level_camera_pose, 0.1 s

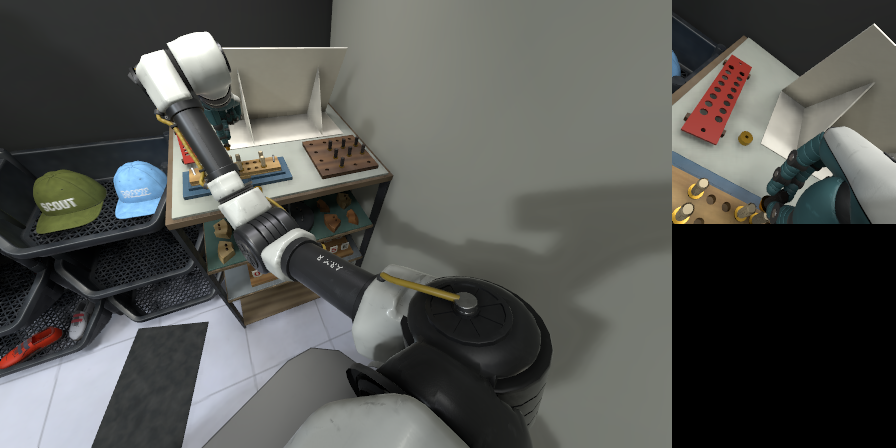R -257 323 542, -2 100 5, -32 -5 95, 4, tips 15 38 125, 24 56 126, 7 58 125, -10 41 60, -21 41 54. Base. Head -46 45. Camera 456, 7 76 64, 100 -9 0
R436581385498600505468495595004t500500500i500500500m500500500r500500500l500500500 B500500500 E500500

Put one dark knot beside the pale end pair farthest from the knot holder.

R427585382497600505462494593000t501505498i500497499m500497499l501499501
